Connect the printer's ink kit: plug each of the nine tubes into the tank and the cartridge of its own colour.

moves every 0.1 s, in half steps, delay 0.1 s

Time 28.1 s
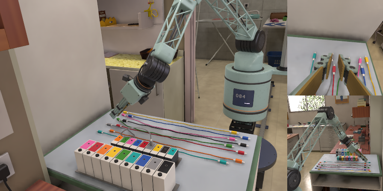C522 R460625513441571538554500584020e570482539

hold
R512492493
R525482483
R542468473
R549462467
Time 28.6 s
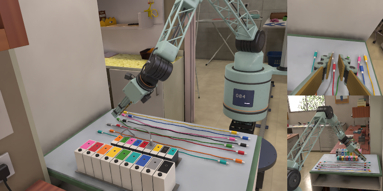C522 R463624511441571538554500584020e572480538

R551460467
R549464469
R539474477
R530478481
R515490489
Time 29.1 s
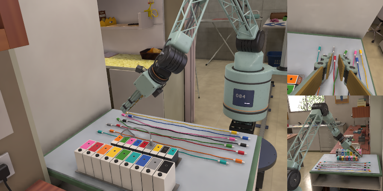C522 R475614503440571538554501584020e582473536

hold
hold
hold
R490508506501500502500
R478518513505498505500
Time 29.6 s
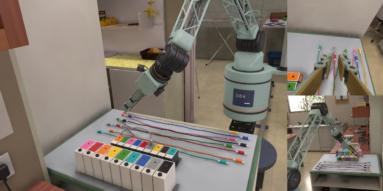C522 R477613502441571538554500584020e583473536

R464530520507496512500
R457532524512496519500
R450538529515496524500
R445544530516494527500
R445546532516494529500
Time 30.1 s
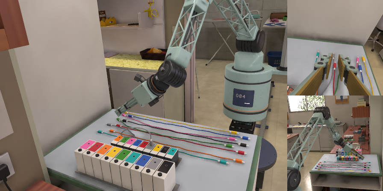C522 R466621508431559542552500585020e577482532

R447544530516494529500
R452544527516494527500
R459544523515494524500
R476544515510496517500
R488540505504496509500
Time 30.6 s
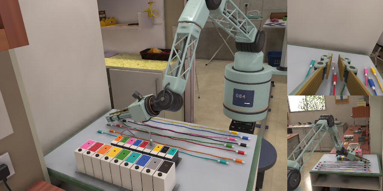C522 R454633515419537545549499587020e567501525

R498532501501498504500
R500524500
R500514500
R500504500
hold
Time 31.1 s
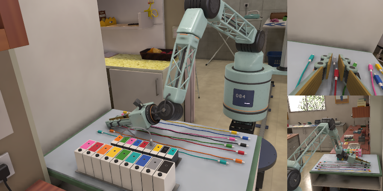C522 R453639516418534545548500588020e565510523

hold
R500500500500500500480
hold
hold
hold
hold
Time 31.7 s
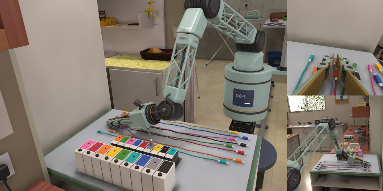C522 R453639516418534545548500588010e565510523

hold
R500490500
R500474500
R500452500
R500434500496502499500
R500420500491508496500
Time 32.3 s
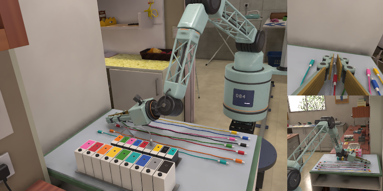C522 R453634515417534545548500588010e566505524

R503410497483514494500
R507410487475520492500
R512418476471522491500
R518434461469524490500
R523446450469524492500
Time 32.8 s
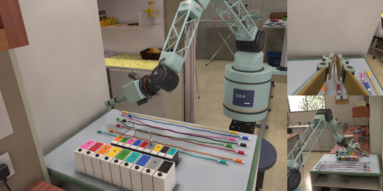C522 R455612513425546548558511580010e573487532

R529460441471522493500
R531470435471520491500
R533480432469520490500
R534484428469522490500
R534486430469522492500
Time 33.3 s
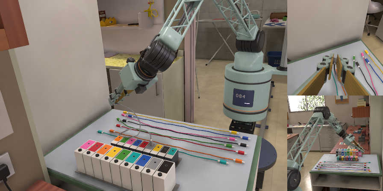C522 R463601496441567546576526559010e578481532

R534486430469522492500
R533486432469522492500
R534486430469520490500
R534488430469520490500
R536486431467522490500
